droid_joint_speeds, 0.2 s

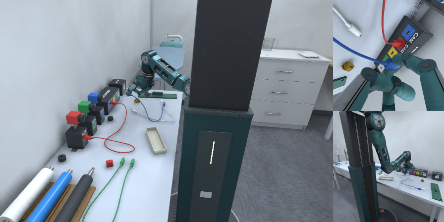R joints -66 8 111 -6 -113 -20, 252 409 115, 17 68 -71, 0 72 69, 24, tips 0 30 107, 14 8 152, -14 8 152. Torso joints 730. Base. Camera -884 119 596, 89 7 -45, 10 -99 4

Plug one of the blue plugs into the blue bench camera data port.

[-0.60, -0.13, 0.16, 0.04, -0.01, 0.34, 0.94, 0.000, 0.000, 0.000, 0.000, 0.000, 0.000, 0.000, 0.000, 0.000, 0.000, 0.000, 0.000, 0.00]
